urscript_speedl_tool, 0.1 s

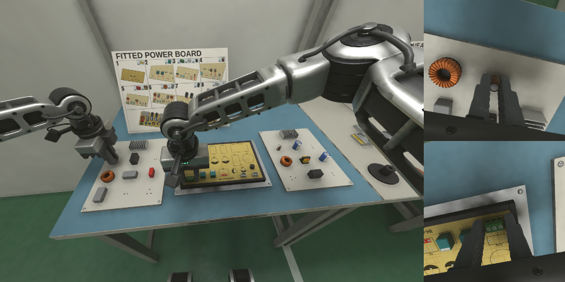R -64 393 233, 0 100 0, -99 0 -11, 27. L -325 400 308, 0 100 0, -10 0 99, 11. Base. Head -2 46. Camera 430, 0 72 70, 100 0 0

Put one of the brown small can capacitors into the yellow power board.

speedl(in_tool([-0.001, 0.000, -0.030, 0.00, 0.00, 0.00]), a=5) # right
rq_move(193) # right
speedl(in_tool([0.000, 0.000, -0.060, 0.00, 0.00, 0.00]), a=5) # left
rq_move(255) # left
set_base([0.000, 0.000, 0.00])
set_head([0.00, 0.00])
